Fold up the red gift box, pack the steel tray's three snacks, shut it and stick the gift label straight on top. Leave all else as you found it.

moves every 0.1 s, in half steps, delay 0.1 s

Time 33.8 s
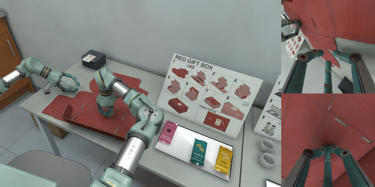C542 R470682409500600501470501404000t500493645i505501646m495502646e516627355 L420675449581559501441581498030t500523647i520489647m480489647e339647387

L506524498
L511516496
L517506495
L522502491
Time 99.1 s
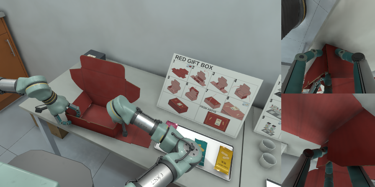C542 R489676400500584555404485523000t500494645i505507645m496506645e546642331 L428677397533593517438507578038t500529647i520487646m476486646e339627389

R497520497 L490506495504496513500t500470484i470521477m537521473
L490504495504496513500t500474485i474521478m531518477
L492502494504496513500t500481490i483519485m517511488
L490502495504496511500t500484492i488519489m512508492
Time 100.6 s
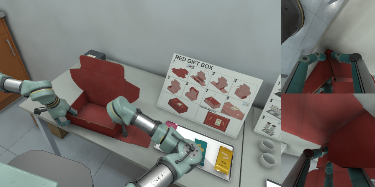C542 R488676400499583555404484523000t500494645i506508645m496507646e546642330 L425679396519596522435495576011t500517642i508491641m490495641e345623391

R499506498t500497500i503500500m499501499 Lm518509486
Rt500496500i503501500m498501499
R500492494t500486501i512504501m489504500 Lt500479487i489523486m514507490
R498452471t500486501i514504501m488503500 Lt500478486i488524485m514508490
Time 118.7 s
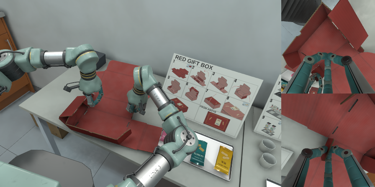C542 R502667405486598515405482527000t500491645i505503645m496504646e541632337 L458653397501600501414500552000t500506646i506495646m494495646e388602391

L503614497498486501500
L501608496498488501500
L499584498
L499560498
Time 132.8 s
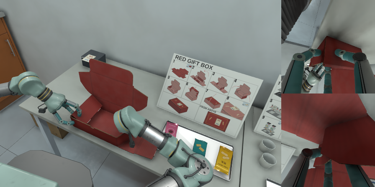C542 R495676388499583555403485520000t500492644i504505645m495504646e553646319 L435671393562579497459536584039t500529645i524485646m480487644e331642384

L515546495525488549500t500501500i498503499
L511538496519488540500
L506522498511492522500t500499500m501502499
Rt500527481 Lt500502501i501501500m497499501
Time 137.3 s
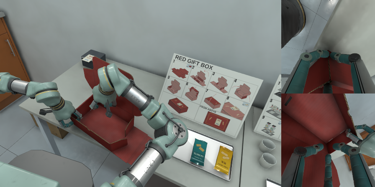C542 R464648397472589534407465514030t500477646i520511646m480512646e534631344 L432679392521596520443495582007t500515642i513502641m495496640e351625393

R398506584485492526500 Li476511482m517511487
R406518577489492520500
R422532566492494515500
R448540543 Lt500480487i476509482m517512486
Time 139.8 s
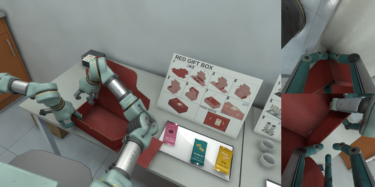C542 R442657416457587526415452522030t500477646i520511646m480512646e511639357 L432679392521596520443495582005t500513641i508497641m491496642e351626393

R503516497 Lt500483489
R503518497 Li476504484
R503518497t500499501
R501514496 Lm524517478
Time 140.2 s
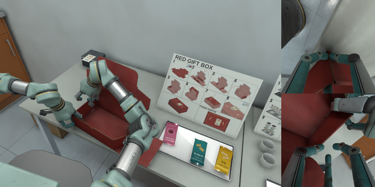C542 R443660416458587528416452524028t500480645i520511646m480512646e512641356 L432680392521596520443495582005t500513641i508497641m491496642e351626393

R501512496t500495502
Rt500493503 Li476503484
Rt500491504 Lm524517477
Rt500489504 Lt500484489
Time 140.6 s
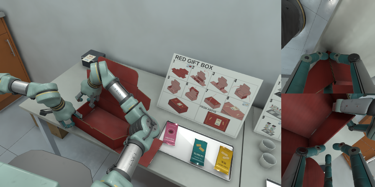C542 R443660416458587528416452524026t500483644i520511646m480512646e512642356 L432680392521596520443495582005t500513641i508497641m491496642e351626393

Rt500488505
Rt500487505 L499498498i476502485m525517476
R499510496t500485505
R499516496t500484505
R501522496t500483506 Lt500484490m526517475
R501528496t500482506
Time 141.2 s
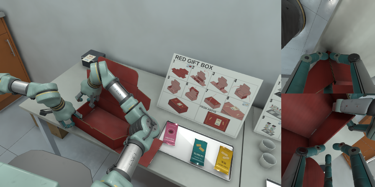C542 R443660416458586528416452523026t500483644i520511646m480512646e512642356 L432680392521596520444495582005t500513641i508497641m491496642e351626393

R501530496t500480507 Lm526518474
Rt500477507 Lt500485490i476501485
R497526497t500474508
Rt500472509 Lm526517474
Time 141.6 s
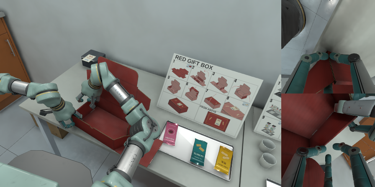C542 R444661415458586528416452523024t500486642i520511646m480512646e513643355 L432680392521596520443495582005t500513641i508497641m491496642e351626393

Rt500470509
Rt500468509 Li477500486
R497528497t500466509 Lm527518473
R497534497t500465509 Lt500485491
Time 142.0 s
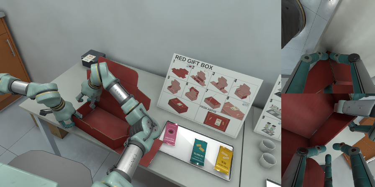C542 R444661415458586528416452523025t500485643i520511646m480512646e513643355 L432680392521596520443495582005t500513641i508497641m491496642e351626393

R499540496t500464509
R499544496t500463509
R499546496t500461509 Li477499487
Rt500460510 Lt500486491m527518472
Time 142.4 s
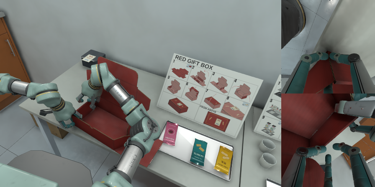C542 R444662415458586529416451523024t500486641i520511646m480512646e513643355 L432680392520596520443495582005t500513641i508497641m491496642e351626393

Rt500459510
Rt500457510
hold
Rt500456510
Rt500455510 Li478499487m527518471
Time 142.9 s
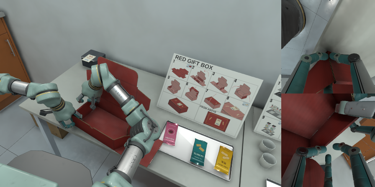C542 R444662415458586529416451523023t500487641i520511646m480512646e513643355 L432680392520596520443495582005t500513641i507496641m491496642e352626393

Rt500454510
R495536497 Lt499486492
R495528497t500453509 Li478498488m528518471
R493518498t500454509 Lt499487492
R493512498 Lt499487492
R498506499 Lt499487492m527518472
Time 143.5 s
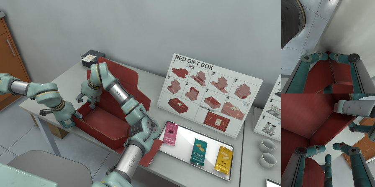C542 R443661415458586529416452523027t500482642i520511646m480512646e513642355 L432680392521596520444495582005t500513641i507496641m491495642e352626393

R499506498t500461507 Lt499487492m527517472
R503510497 Lt499487492
R507518496t500466505 Lt499488493m528518471
R509528495498502501500t500469504 Lt499488492i479499488m528518470
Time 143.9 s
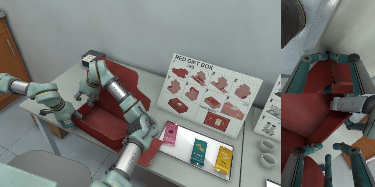C542 R442659416458586528416452523032t500474646i520511646m480512646e512641356 L432680392521596520444495582005t500512641i507495641m491495642e352626393

R511538495t500470504 Lt499488493
R511548495t500471505 Lt499488493i479499489
R509554495t500470506 Lt499488493m529518469
R506556494t500468507 Lt499488493
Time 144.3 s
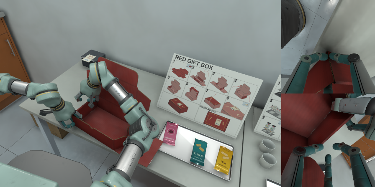C542 R443660416458586529416451523029t500479644i520511646m480512646e513642356 L432680392521596520444495582005t500513641i507495641m491495642e352626393

R503552495 Lt499488493m529518468
R499548496t500463510 Lt499488493m530518467
R497546497t500461511 Lt499488493i480499489
R497538497t500460511 Lt499488493
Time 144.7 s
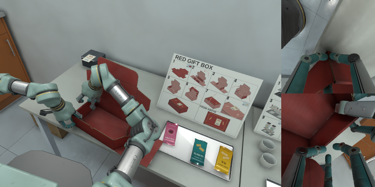C542 R444662415458586529416451523024t500487641i520511646m480512646e514643355 L432680392520596520443495582005t500513641i507494641m491496642e352626393

R495526497t500458511 Lt499488492
R493516498 Lt499488493
R491508499t500458510 Lt499488493i480499490
R494504500t500459508 Lt499488493m529517468
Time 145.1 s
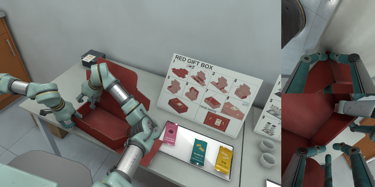C542 R444661415458586529416452523025t500484643i520511646m480512646e513643355 L432680392520596520443495582005t500513641i507494641m491495642e352626393

R498504499t500461507 Lt499488493i481499490
R501508498 Lt499489493m529517469
R505518496t500467505 Lt498489493
R507528496t500470504 Lt498489494
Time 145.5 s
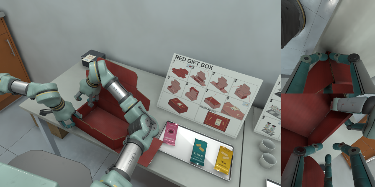C542 R442659416458586528416451523032t500475647i520511646m480512646e512641356 L432680392521596520444495582005t500512641i507494641m491495642e352626393

R509538495t500471504 Lt498489494m529517468
R509546495t500472504 Lt498489494
R507554496 Lt498489494
R505554494t500469507 Lt498489493m530517467
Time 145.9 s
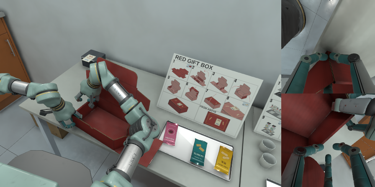C542 R443660415458586529416451523028t500479644i520511646m480512646e513642356 L432680392521596520443495582005t500513641i507494641m491495642e352626393

R503552495 Lt498489494i482500491
Rt500464510 Lt498489494
Rt500461511 Lt498489494
Rt500459511 Lt498489494
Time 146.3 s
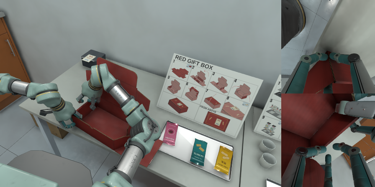C542 R444662415458586529416451523024t500487640i520511646m480512646e514643355 L432680392520596520443495582005t500513641i507494641m491495642e352626393

Rt500458511 Lt498489493
Lt498489493m530517466
Rt500457511 Lt498489493i483500491
Rt500456511 Lt498489494m530516467
Lt498489494
R493536498t500455510 Lt498489494i483500492
R490526501 Lt498489494m530516466
R486516502t500454510 Lt498489494
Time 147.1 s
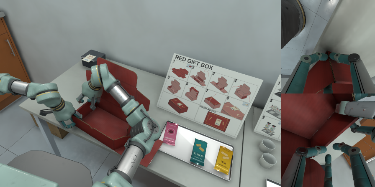C542 R444662415458586529416451523024t500487640i520511646m480512646e514643355 L432680392520596520443495582005t500513641i507494641m491495642e352626393

R485508505 Lt498489494m530516467
R487504506 Lt498489494
R491500505t500463507 Lt498489494i484500492
R494496506t500468505 Lt498489494
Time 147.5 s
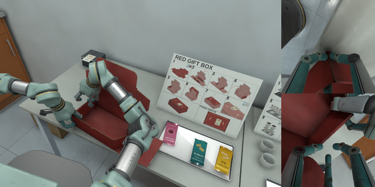C542 R442660416458587528416452524032t500474646i520511646m480512646e511641356 L432680392520596520443495582005t500513641i507494641m491495641e352626393

R495494506t500472504 Lt498490494
R497492505t500477503 Lt498490494
R499490504t500484502 Lt498490494
R501484502t500490501 Lt498490494m530516466
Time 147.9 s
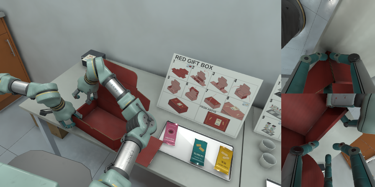C542 R440657417458587527416452524040t500461650i520511646m480512646e509638358 L432680392521596520443495582005t500513641i507494641m492495641e352626393

R499474498t500511499 Lt498491496i485500494m528515470
R499470496t500523497 Lt498494497i488499495m525514474
R499480496t500522496 Lt498497499i492498497m521512480
Rt500514496 Lt498497499m523513477
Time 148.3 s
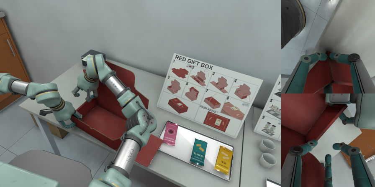C542 R440654417458587527416452524039t500463650i520511646m480512646e509635358 L432680392521596520443495582006t500513641i507493642m492495641e351626393

Rt500506498 Lt498497498m526514473
Lt498496498
Lt498496498m525514474
R503488489 Lt498496499i491499497
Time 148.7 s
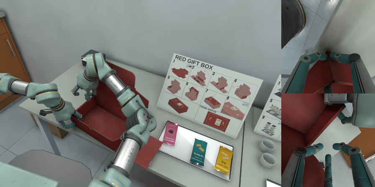C542 R440653417458587527416452524030t500477646i520511646m480512646e509635358 L432680392521596520443495582006t500514641i508493642m493495640e351626393

R508468470501500502500e510494497 Lt498496498
R517454453501498504500 L496498501t498496498
R526456440500496508500 L483498507t498496499
R535468435502494512500 L472498513t498496499
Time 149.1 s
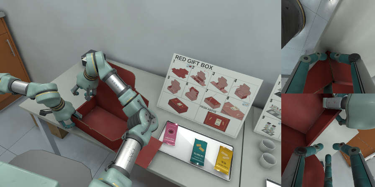C542 R441648414457586528416451524030t500477646i520511646m480512646e511634357 L432680392521596520443495582006t500514641i508493642m493495640e351626393

R543480435502492514500 L465498517t498496499i491500497
R547486433502492514500 L465498517t498495498m525513475
R551492434502492512500 L465498517t498495498
R551494434502494512500 L465498517500496500500t498495498
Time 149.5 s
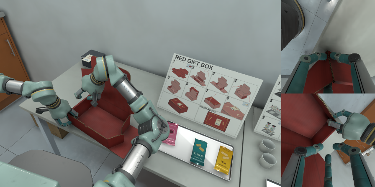C542 R448644402449582527420444520030t500477646i520511646m480512646e522638352 L426680396521596520443495582006t500514642i508493642m493495640e345626391

R551496434502494514500 L465498517500490500500t498495498
R552498436502494514500 L466498519500484500500t498495498
R555502441502492514500 L466498519500482500500t498495498
R559508446502492514500 L466498519500482500500t498495498i491501496
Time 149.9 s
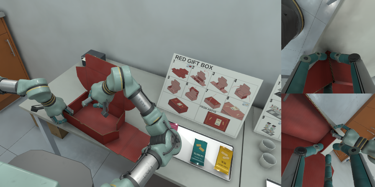C542 R458643390442577526424437516030t500477646i520511646m480512646e533645343 L420680399520596521439495579006t500514642i508493642m493495640e338626389

R562514450502492514500 L465498517502482499500t498495498
R561518454504494511500e543550435 L467498516502482499500t498495498
R559518459504494511500 L467498516502484499500t498495498
R548516466503496510500 L468498518500484500500t498495498
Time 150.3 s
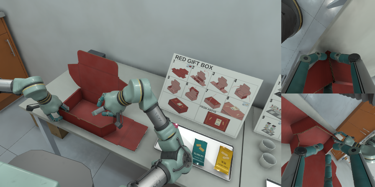C542 R469646381434571525429430511030t500477646i520511646m480512646e542653331 L414680403517596523430495572006t500514642i508493642m493495640e333627386

R536512474500496508500 L467498516500484500500t498495498m524513476
R522508483 L472498513502486499500t498495498
R512504490501498502500 L480498510502490499500t498495498
L487498506502494499500t499497499i495501498m515508488
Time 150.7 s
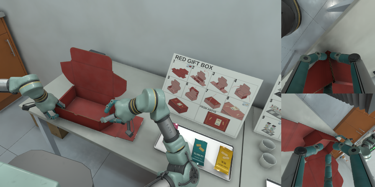C542 R476648376430567524433426509030t500477646i520511646m480512646e547659322 L408680406515596525424495564006t500514642i508493642m493495640e329627384

R499498498 Lt500499500i499500500m502501499
Lt500501500i501499500m499499500
Lt500503500i502499500m498499500
L499498498t500504500i504498500m498499499
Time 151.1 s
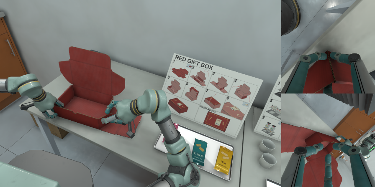C542 R477649376429567524433426508030t500477646i520511646m480512646e547659322 L406680407514596525422495562009t500515642i509493642m491494642e328627384

Lt500507501i508496502m493496501
Lt500507503i510495503m488494504
Lt500506504i510496504m488494505
Lt500505503i507497503
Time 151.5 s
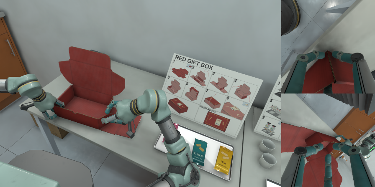C542 R477649376430567524433426508030t500477646i520511646m480512646e547659322 L406680407514596526422495562024t500522643i516489643m485490643e328627384

L500496500i505499502
Lt500502501i503499501m498499501
L501494502
Lt500501500
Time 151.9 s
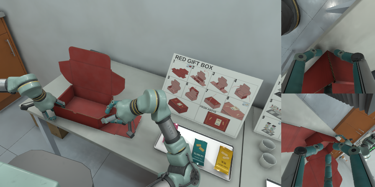C542 R477649376430567524433426508030t500477646i520511646m480512646e547659322 L406680407514596526422495562037t500526646i523487646m477487646e328627384

L502496501
L502496499
hold
hold
